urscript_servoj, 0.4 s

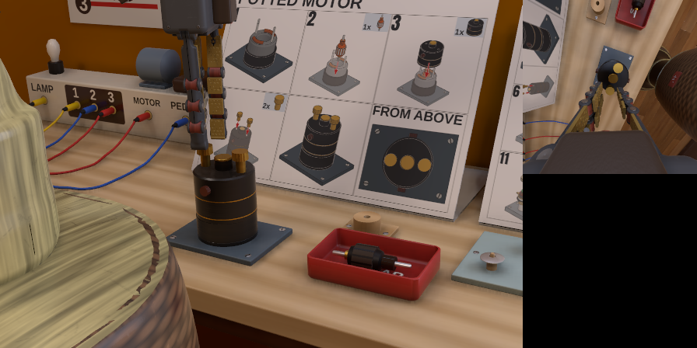R joints -9 -4 36 114 0 33 78, 435 66 145, 0 0 -100, -94 -35 0, 30. Torso joints 265. Camera -253 -459 411, 78 51 -36, 53 -85 -5
servoj([-0.1581, -0.0638, 0.6343, 1.9841, 0.0050, 0.5813, 1.3644])
rq_move(198)
set_torso([0.265])

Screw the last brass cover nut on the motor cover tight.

servoj([-0.1572, -0.1448, 0.5450, 1.9857, 0.0051, 0.7552, 0.5971])
rq_move(116)
